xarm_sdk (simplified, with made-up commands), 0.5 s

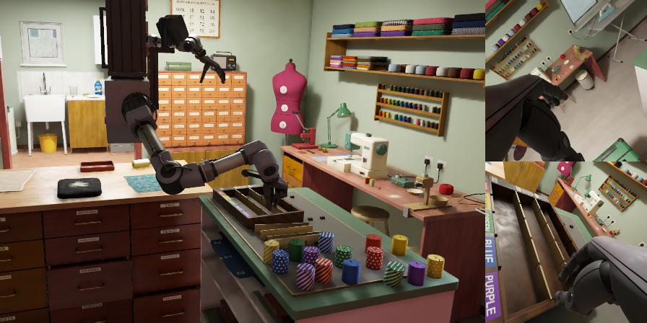R 513 -463 992, 4 7 -100, 57 81 8, 14, tips 15 32 124, 22 62 125, 5 61 125, -11 40 66, -27 37 60. L 416 414 1378, 0 0 -100, -100 0 0, 96, tips 15 12 123, 26 -105 124, 5 -106 125, -16 -106 122, -40 -102 103. Base. Camera 65 -1982 1545, 21 95 -24, 98 -21 3
right.set_servo_cartesian([512.5, -462.9, 991.6, 175.2, -0.4, 144.9])
right.set_gripper_position(124)
right.move_thumb(15.0, 32.4, 124.4)
right.move_index(21.8, 61.8, 124.9)
right.move_middle(5.0, 61.2, 125.4)
right.move_ring(-11.3, 40.0, 65.8)
right.move_little(-27.0, 37.2, 59.7)
left.set_servo_cartesian([415.8, 414.2, 1378.0, -180.0, -0.1, -90.0])
left.set_gripper_position(850)
left.move_thumb(15.0, 12.0, 123.1)
left.move_index(25.9, -105.4, 124.4)
left.move_middle(5.0, -106.2, 125.3)
left.move_ring(-16.1, -106.3, 121.7)
left.move_little(-39.7, -102.0, 103.2)
base.move(0.0, 0.0, 0.0)

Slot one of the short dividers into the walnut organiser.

right.set_servo_cartesian([512.7, -462.8, 991.8, 175.1, -0.3, 144.9])
right.set_gripper_position(128)
right.move_thumb(15.0, 32.6, 124.4)
right.move_index(21.7, 61.8, 124.7)
right.move_middle(5.0, 61.4, 125.5)
right.move_ring(-11.2, 39.6, 66.1)
right.move_little(-27.1, 37.1, 59.7)
left.set_servo_cartesian([415.8, 414.0, 1377.9, -180.0, 0.0, -90.0])
base.move(-68.7, -111.5, 9.4)
